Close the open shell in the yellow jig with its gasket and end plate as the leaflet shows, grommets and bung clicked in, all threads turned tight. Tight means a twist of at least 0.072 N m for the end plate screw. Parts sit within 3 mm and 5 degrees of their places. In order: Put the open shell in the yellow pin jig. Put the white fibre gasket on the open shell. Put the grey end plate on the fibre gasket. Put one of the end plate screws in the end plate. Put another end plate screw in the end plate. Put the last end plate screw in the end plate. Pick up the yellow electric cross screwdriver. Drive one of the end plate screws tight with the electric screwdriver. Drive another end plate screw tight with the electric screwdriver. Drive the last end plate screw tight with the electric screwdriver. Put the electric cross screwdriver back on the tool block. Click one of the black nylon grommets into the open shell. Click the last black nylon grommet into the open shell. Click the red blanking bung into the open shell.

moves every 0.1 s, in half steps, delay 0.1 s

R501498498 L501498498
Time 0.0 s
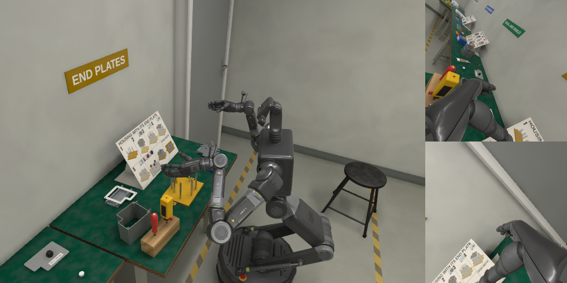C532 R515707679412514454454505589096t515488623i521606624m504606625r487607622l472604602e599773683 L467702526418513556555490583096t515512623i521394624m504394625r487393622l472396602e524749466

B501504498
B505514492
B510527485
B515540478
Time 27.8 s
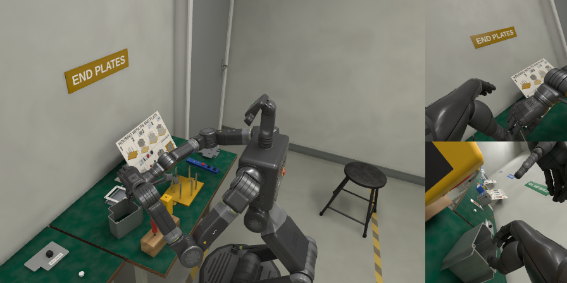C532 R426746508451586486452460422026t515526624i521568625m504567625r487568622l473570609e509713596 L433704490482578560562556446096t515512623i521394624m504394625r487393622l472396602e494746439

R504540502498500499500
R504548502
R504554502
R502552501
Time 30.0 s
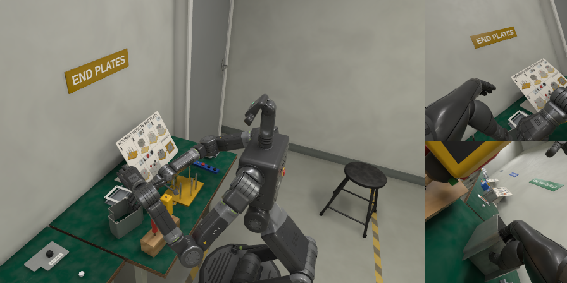C532 R426763507452586485452460422005t515534625i521555625m504553625r487553622l472559609e512723593 L433704490482578560562556446096t515512623i521394624m504394625r487393622l472396602e494746439

Rt500507498i500498499m500500499r501498499l500499500
Rt501513496i500496497m500499498
Rt502519493i500493496m500498498l500498499
Rt502517494m500496498r500497499
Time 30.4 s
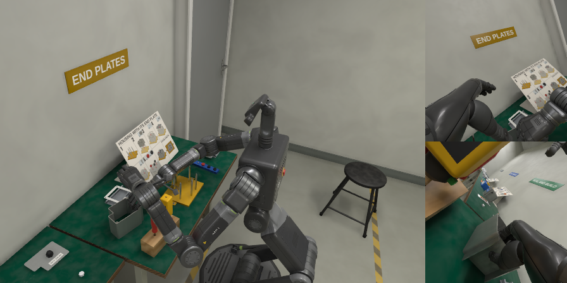C532 R426763508452586485451460422001t515536624i521552624m504552624r488553622l472558610e512723593 L433704490482578560562556446096t515512623i521394624m504394625r487393622l472396602e494746439

Rt501515495
Rr500496498l501499500
hold
Ri499495498r501496498
hold
R502492501
R502480501
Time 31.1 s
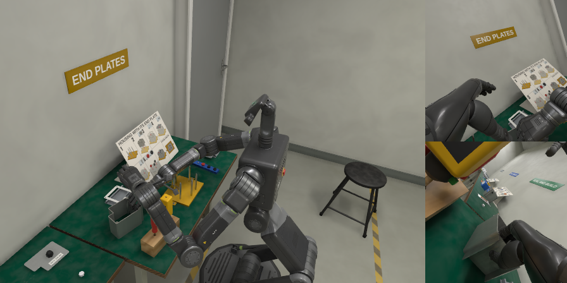C532 R426764508452587485452460422000t515537624i520552624m504552624r488553622l473558609e512723593 L433704490482578560562556446096t515512623i521394624m504394625r487393622l472396602e494746439

R502468501e494480504
R502458501
R504454502
R506450505
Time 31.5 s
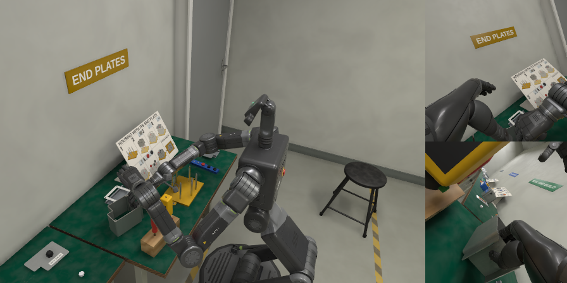C532 R426757507452587486451460422000t515537624i520552624m504552624r488552622l473558609e510718594 L433704490482578560562556446096t515512623i521394624m504394625r487393622l472396602e494746439

R510448512496500498500
R518442527494500495500
R526436542489500490500
R532430558488500488500l499498500
